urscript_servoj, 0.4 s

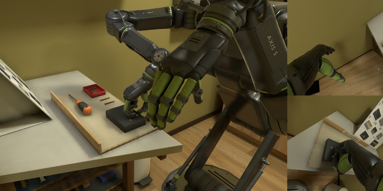R joints 86 32 -110 125 -140 90 -63, 414 -103 33, 0 1 -100, 96 -27 0, 0, tips 17 37 106, 21 55 108, 7 45 65, -10 42 58, -22 41 53. L joints 63 23 -19 98 31 -115 22, 558 226 265, 0 0 -100, -100 0 0, 96, tips 15 12 123, 21 -106 124, 4 -106 125, -13 -107 122, -28 -104 102. Torso joints 401. Base. Camera 833 483 470, -55 -71 -44, -80 60 2
servoj([1.4981, 0.5590, -1.9113, 2.1853, -2.4409, 1.5693, -1.1046]) # right
rq_move(255) # right
set_thumb([0.017, 0.037, 0.106]) # right
set_index([0.021, 0.055, 0.108]) # right
set_middle([0.007, 0.045, 0.065]) # right
set_ring([-0.010, 0.042, 0.058]) # right
set_little([-0.022, 0.041, 0.053]) # right
servoj([1.0974, 0.3938, -0.3237, 1.7169, 0.5389, -2.0068, 0.3916]) # left
rq_move(0) # left
set_thumb([0.015, 0.012, 0.123]) # left
set_index([0.021, -0.106, 0.124]) # left
set_middle([0.004, -0.106, 0.125]) # left
set_ring([-0.013, -0.107, 0.122]) # left
set_little([-0.028, -0.104, 0.102]) # left
set_torso([0.401])
set_base([0.000, 0.000, 0.0000])

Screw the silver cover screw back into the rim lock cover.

servoj([1.5380, 0.3572, -1.9259, 2.0182, -2.1239, 1.7900, -0.6000]) # right
set_thumb([0.019, 0.046, 0.101]) # right
set_index([0.021, 0.046, 0.103]) # right
set_middle([0.007, 0.045, 0.063]) # right
set_ring([-0.011, 0.043, 0.056]) # right
set_little([-0.021, 0.042, 0.051]) # right
servoj([1.0958, 0.3937, -0.3235, 1.7182, 0.5388, -2.0061, 0.3921]) # left
set_base([0.000, 0.000, 0.0003])
